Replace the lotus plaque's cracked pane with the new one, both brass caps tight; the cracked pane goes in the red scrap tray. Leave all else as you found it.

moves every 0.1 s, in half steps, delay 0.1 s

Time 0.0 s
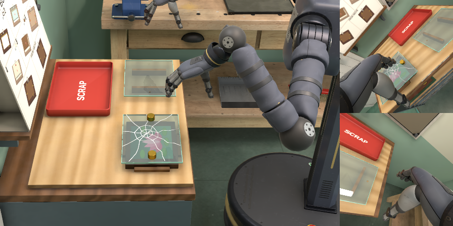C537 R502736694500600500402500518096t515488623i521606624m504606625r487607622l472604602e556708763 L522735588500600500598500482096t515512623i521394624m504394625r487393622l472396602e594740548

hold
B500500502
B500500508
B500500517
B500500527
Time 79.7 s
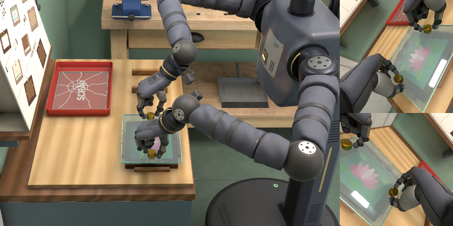C537 R494760594500600500410500456015t514526624i516568625m507543569r490541560l478540554e505696684 L496760550500600500595500469015t515474624i515432625m506456569r490459560l478459555e584719495

R499500502500406500500t501505500i499496500m500501505r500499506l501499505e502504568 L500500500500404500500t500496500i500503500m500500505r500501506l501502504e463552520
R497500501498414499500e504500549 L498500499500412500500
R498500499498422499500t501503499i500498499 L498500499500420500500
R498498499498428499500t501507498i501494498m500500499r500500499 L500500500500426500500t499498500i500503500
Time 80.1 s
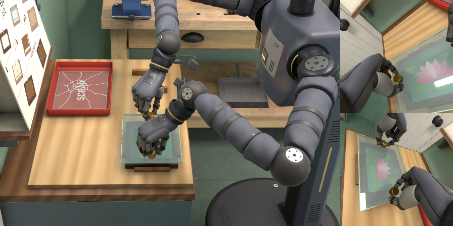C537 R494760594500600500455500411011t515529624i515566625m507544574r490540566l479539559e505697695 L495760550500600501595500532011t515471624i515434625m507457573r490460566l479461559e575726500

R498498499498448499500t501513496i502487496m500500497r500500497l500500498 L500500500498446499500t500499500i501500500
R497498501500472500500t501519494i503481494 L500500500498472499500t500492498i501507498m500500499r500499498l500499499
R500500500500512500500m500500497r500500497l501500497 L500500500498512499500t501485496i502514496m500500497r500500497l501500497
R500500500500550500500m500500497r500500497e501490494 L503500499499548497500t502481494i502517495
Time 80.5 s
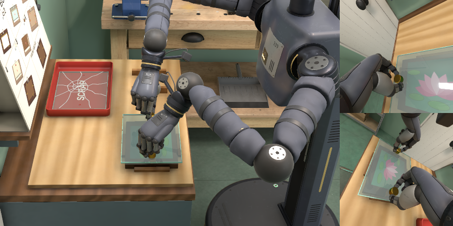C537 R493760594500600500473500404008t516531624i516564625m507544571r490540563l479539557e505699696 L495760550500600500586500550008t515469624i516436624m507457572r490460565l479461558e570727502

R500498500500570500500m500500497l501501498e499494484 L503500499500568500500m500500497r500500497l501499497
R500500500502580501500m500500497r500500497l500500498 L500500500500580500500t502482494i503517494m500500497r500500497l501499497
R500500500502590501500m500500497l500500498 L500500500500590500500t501483494m500500497r500500497e553478475
R500500500500596500500 L500500500503596499500m500500497r500500497l500500498
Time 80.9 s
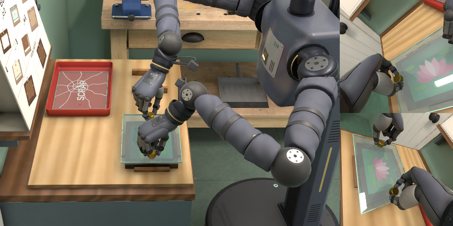C537 R493760594500600501425500433008t516531624i516564625m507544567r490540560l479540554e505697690 L496760550500600499600500496007t516468624i516437624m507456569r490460561l479460554e581724497

R499500502500596500500m500500497r500501497l500501498 L500498500503596499500
R497498501500596500500 L500500500502596501500m500500497r500499497l500500498
R497498501500596500500 L500500500500596500500
R499500502500600500500t501519494i502484495m500501498r499501499l500501499 L500498500500598500500t501482494m500500497l500499498
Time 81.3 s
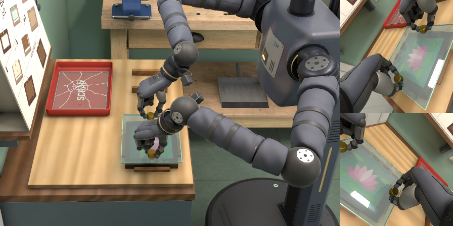C537 R493760593500600500400500497008t516530624i516563625m507544564r490541557l479541552e506696673 L496760550500600500574499433007t515468624i516436624m507456565r490459558l479460552e582724497

R499500502500604500500 L499498502500604500500m500499498r499499499
R497498501502610501500e517536412 L499500502500612500500
R499500502503610499500t501514496i502488497r500501499 L499498502500612500500t501487496i502513496r500499499
R499500502501576498500t501505499i501496499r501500500 L499498502500578500500t500495499i500504499r501500500
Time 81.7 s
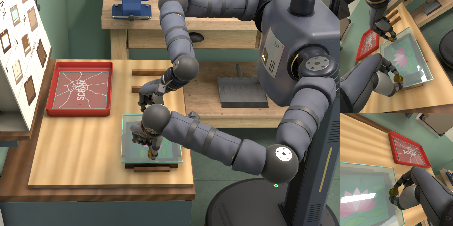C537 R493760593500600500427500569009t515530624i515563625m507545563r490542556l478541552e509702655 L496760549500600500505500400007t515468624i516437624m507455563r490458557l478459551e567727504

R501498503500528500500t501499500i500501500m500500501e507500481 L501498503500528500500t500501500i500499500m500501501
R501500503500462500500t501498500i500502500r500499500 L502500501497462501500t500502500i500498500r500501501e533494479
R499500502500410500500t501498500i500503500 L502500501497410501500i500498500
R501500503500390500500 L502500501500390500500i500498500
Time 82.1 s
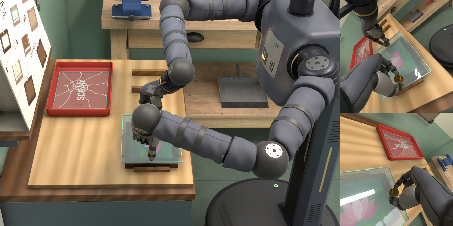C537 R493760593500600500416500555013t516527624i515565625m507545564r490541556l478541551e508699659 L495760549500600499522499402011t516471624i516434625m507456564r491459557l479459551e571726502

R501498503500394500500i500501500 L501498503502392501500
R501500503500400500500t500499500r500500501l500500501 L499498502499398502500
R500500500498404499500m500499504r500500503 L500500500499404502500
R500500500498404499500i500501500m500499505r500500503l500500503 L501500503502406501500i500502500
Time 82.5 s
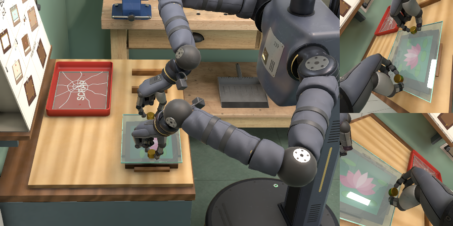C537 R493760594500600500402500483014t516526624i515566625m507545564r490541558l478541552e505696677 L495760549500600499583499444011t516471624i516433625m507456564r490459557l479459551e583724496

R500500500498402499500t500499500m499499507l501498505 L501500503502404501500e494528508
R500500500500400500500t500501500m499500505r500499506 L499498502500400500500t499500500i499497501m500500502r500500502l500501502e472552520
R500500500498406499500t500505500i500496500m499500506r500499507l501498505e506490559 L498500499500404500500t499497500i499501500m499500510r500500508l500502508
R497500501498418499500i500496500m500500504 L499500497500414500500t500489498i500509498m500500507r500500506l500501506
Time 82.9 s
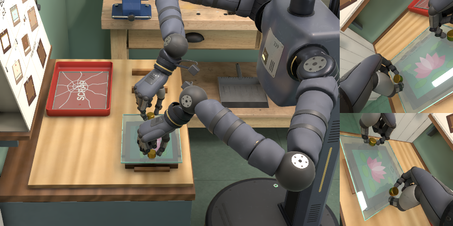C537 R493760594499600501437500422013t516527624i516567625m506543572r490540564l479539558e505696692 L495760550500600500599500510011t515471624i515432625m507457567r491460560l478460554e579730499

R498498499498428499500l500500502 L501500498500424500500t501482495i502517495m500499501r499499501l501500501
R498500499499436497500t500502499 L500500500498434499500t502481494i502516495m500500497r500500497
R498498499498458499500t500509497i501490497m500500498r500501498l500501498 L498500499498456499500t502482494i503518494m500500497r500500497
R500498500500488500500t501517494i503484494m500500497r500500497 L498498499498488499500m500500497r500500497l500499498
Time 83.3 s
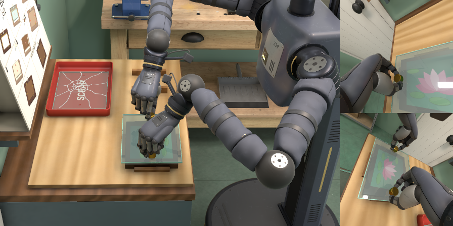C537 R493760594500600500476500403009t516530624i515565625m506543574r490540566l479539559e505699696 L495760550500600500584500554007t514468624i515436625m506457569r490459561l479460555e569733505

R502500501500526500500t501518494i503482494m500500497l501500497 L501498498500528500500t503481494i503516495m500500497l500499498
R503500499500556500500t500518494m500500497r500500497l501500498e499500493 L501498498500558500500m500500497r500499497l500499498
R502498501500570500500m500500497r500500497l501500498e495524488 L500498500500572500500
R500498500500584500500t503518494m500500497r500500497l500500498 L499500502501584498500m500499498r500499498l500499498
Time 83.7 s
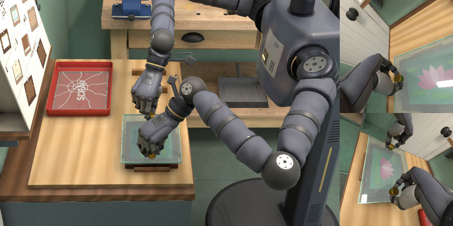C537 R494760594501600500447500415007t513532623i517563625m506543570r490540562l479540556e505700695 L496760550500600499597500523007t516468624i516436625m507456565r490459558l479459553e576731501

R497498501502596501500t505518494m500500497r500500497l500500498 L499500502501594498500e549476473
R497498501502600501500 L499500502502600501500
R497498501500600500500m500500497r500501497l500501498 L499500502502600501500t502482494m500499499r499499499
R497498501500600500500 L499500502502598501500
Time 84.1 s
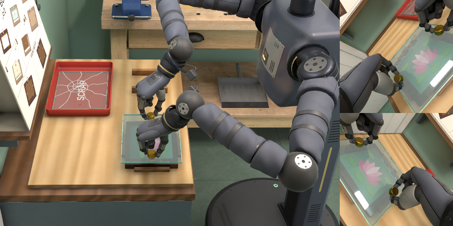C537 R494760594500600500405500470007t514531624i517563625m506544567r491540559l479540554e505698681 L496760549501600500589499455007t515468624i516436625m507455564r490458557l478458551e583728497

R497498501500602500500t504519494m500500497l500501498 L499500502500602500500
R497498501502606501500t504519494i501485495m500501498r499501498l500501498 L499500502500606500500t502483494i501515495
R498498499503610499500 L499500502500610500500
R500498500501616498500t504519494i501486495m500501499 L501500503500616500500t501484495i502514496e418500544
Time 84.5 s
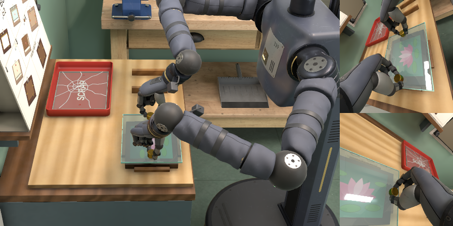C537 R493760593500600500411500545008t514530624i516562625m506544564r490541556l478541551e507700662 L495760549500600500534500406008t517468624i515436625m507455563r490457556l478458551e573730502

R499498502500594500500t502509498i501493498 L501498503500594500500t500492498i502507498
R499498502500552500500t500499500i501500500m500499501r501500501l500500501 L501498503500554500500t499500500i501500500e460488522
R499498502500488500500t500498500i501501500m500499501 L503500504498490499500t499502500i500498500
R499498502501426498500t501498500i501503500 L504500502498426499500t499502500i500497500
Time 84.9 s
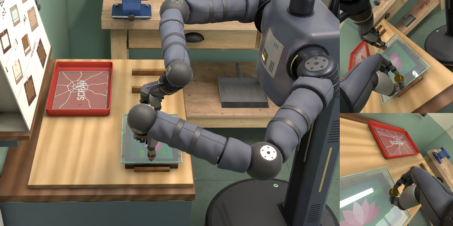C537 R493760593499600500433500574011t514528624i516564625m507544564r491541557l478542552e510703654 L495760550499600500497500400011t517471625i516435625m507455563r490457556l478458551e565729506

R501500503501394498500t501498500i500503500 L502500501498394499500t499502500i500497500
R504500502500390500500i500502500 L502498501500390500500
R502500501498394499500i500499500 L501498503500394500500t500503500m500500501r500500501l500500501
R499500502499400497500t500499500i500501500m500500504r499499504l500500501 L502500501502400501500m500501505r500501502
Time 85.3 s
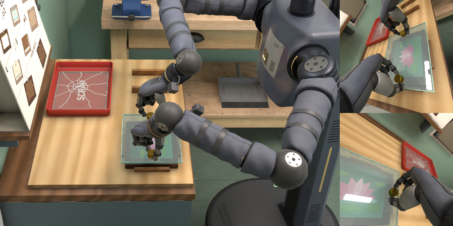C537 R493760594499600500400499506014t515526624i516566625m507544564r491542557l478542552e506698671 L495760550500600499568499426014t516473625i516432625m507455563r490457557l478458551e580728498

R500500500501402498500i499502500m500500506l501498505 L502500501502404501500i499500501m500500506r500502506l501502505
R502500501500400500500m500499507l500499503 L502500501500402500500t499501500m500500506r500501504l500501503e503520504
R502500501498398499500i499502501m500500506r500500502l500499502 L499500502500398500500i499499500m500500505l501503504e475552523
R499502502499402497500t500505500i499498501m500500505r500500505l500499504e506486568 L497500501500398500500t500497500i500503500m500501506r500501505l501501505
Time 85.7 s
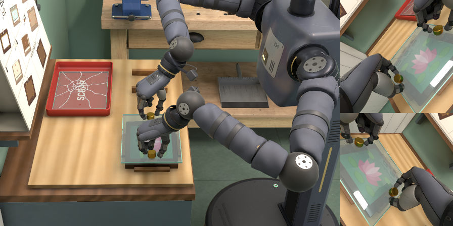C537 R494760594500600501422500438015t515525624i515568625m507543571r490540561l478540555e505698689 L496760550500600500599500489016t515475625i515432626m507455570r490459561l478460555e581732499

R497500501498412499500i500496500l501499504 L498500499500410500500t500493499i500507499m500501503r500501504l501501504
R498498499496422498500t500501500i500498500 L499500497500420500500t500497500i500503500m500501502r500500504
R499498497496432498500t501505498i501493498m500500499r500500501 L500500500500430500500t500496499i500504499r500500501
R498500499498454499500t501512496i502486496m500500497r500500497l500500498 L499500502498452499500t501489497i502511497m500500498r500500498l500499498
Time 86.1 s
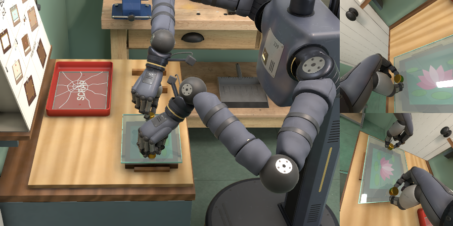C537 R494760593500600500469500405010t515529624i515566625m507543574r490540566l479539559e505699696 L495760550499600501588500547010t515471624i515435625m507457574r490460566l479461559e571737505

R499500502500476500500t502520494i503480493e499506502 L500500500498476499500t502482494i503518494m500500497r500500497l501500497
Rm500500497r500500497l501500497 Lt502481494i503518494m500500497r500500497l501500497
Rm500500497r500500497l501501497 Li502518494m500500497r500500497l501499497
R500498500m500500497 L502498501m500500497r500500497l501500497
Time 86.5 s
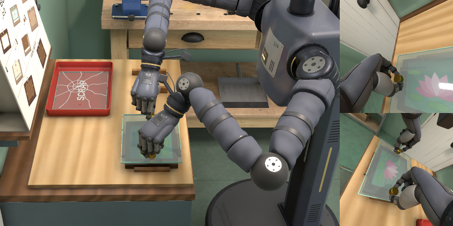C537 R493760594500600500479500402007t516532624i515564625m507543570r490540562l479539556e505699696 L495760550499600500583501556007t515469624i516438625m507457571r490460562l479461556e568737507

Rm500500497r500500497l500500498 Lt502481494m500500497l500500498
Rt500517494m500500497r500500497l500500498 Lt503482494i503516494m500500497r500499497l500500498
Lt502484495i502515495m500500497l500500498
Rm500500497r500501497l500501498 Lt502485496i502514496m500500497r500499497l500499498
